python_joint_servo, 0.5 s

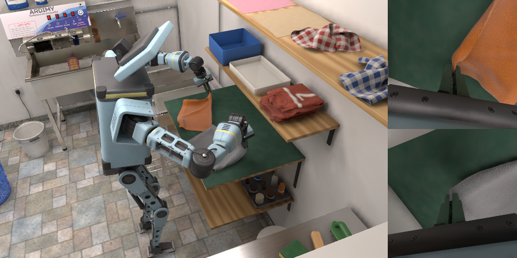R joints 76 52 -71 99 69 -74 -46, 525 -272 977, 30 13 -94, -95 -1 -30, 3. L joints 76 53 -71 101 69 -74 -45, 521 271 979, 31 -14 -94, -95 0 -31, 4. Torso joints 509. Base. Camera -31 -1358 2092, 20 75 -64, 95 -30 -5
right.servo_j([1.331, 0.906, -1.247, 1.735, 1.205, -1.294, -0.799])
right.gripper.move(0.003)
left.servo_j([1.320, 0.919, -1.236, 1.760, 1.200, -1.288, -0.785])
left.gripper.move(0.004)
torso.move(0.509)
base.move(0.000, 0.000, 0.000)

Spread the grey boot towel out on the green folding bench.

right.servo_j([1.327, 0.884, -1.256, 1.710, 1.167, -1.272, -0.818])
right.gripper.move(0.000)
left.servo_j([1.315, 0.905, -1.244, 1.747, 1.165, -1.266, -0.799])
left.gripper.move(0.000)
